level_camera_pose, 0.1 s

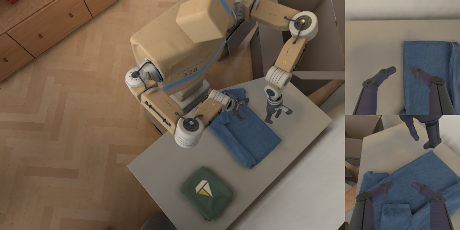R 335 1102 340, 63 77 6, 10 -1 -100, 41, tips 0 -29 146, 0 28 147. L 489 1110 298, 30 89 -34, -73 -1 -68, 28, tips 0 23 146, 0 -22 147. Base. Camera 1941, -1 96 28, 100 2 0
R584776335563577506510499400041t500500500i500500500 L622777325530589466427499432028t500500500i500500500 B500500500

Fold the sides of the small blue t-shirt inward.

R585778345564576512518500402043t500498500i500501500 L627780319534585460424500435028
